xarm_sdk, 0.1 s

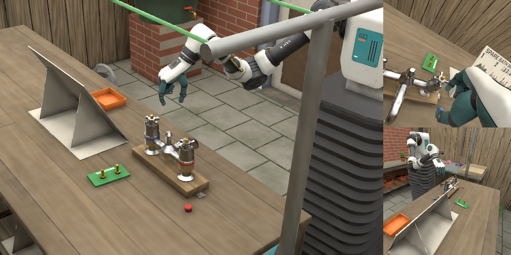R 498 -421 206, 1 0 -100, 92 -40 1, 28, tips 15 17 125, 15 75 126, 6 44 75, -10 40 66, -21 39 59. Base. Camera 1471 617 949, -62 -60 -51, -71 71 2
arm.set_servo_cartesian([498.3, -420.5, 206.0, 179.5, -0.1, 66.7])
arm.set_gripper_position(245)
arm.move_thumb(15.2, 16.7, 124.6)
arm.move_index(15.4, 74.9, 125.6)
arm.move_middle(5.8, 43.9, 74.5)
arm.move_ring(-10.2, 40.3, 65.7)
arm.move_little(-21.3, 38.7, 59.3)
base.move(0.0, 0.0, 0.0)

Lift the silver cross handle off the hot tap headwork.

arm.set_servo_cartesian([513.5, -371.1, 215.4, 180.1, 0.3, 58.2])
arm.set_gripper_position(204)
arm.move_thumb(15.2, 22.7, 123.6)
arm.move_index(15.4, 68.0, 124.6)
arm.move_middle(5.8, 43.9, 73.6)
arm.move_ring(-10.3, 40.2, 65.7)
arm.move_little(-21.0, 38.8, 59.3)
base.move(0.0, 0.1, 0.0)
